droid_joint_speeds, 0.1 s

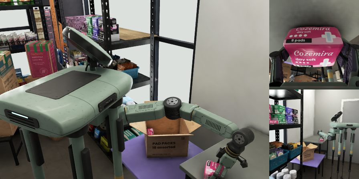R joints 57 100 99 57 67 106 -28, 274 -578 843, -2 34 -94, -100 -7 0, 91. Torso joints 601. Base. Camera -613 -627 1641, 81 43 -40, 46 -89 -2

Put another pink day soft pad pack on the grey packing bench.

[-0.03, 0.26, -0.14, -0.03, -0.08, 0.17, 0.01, 0.25, 0.001, 0.000, 0.000, 0.00]
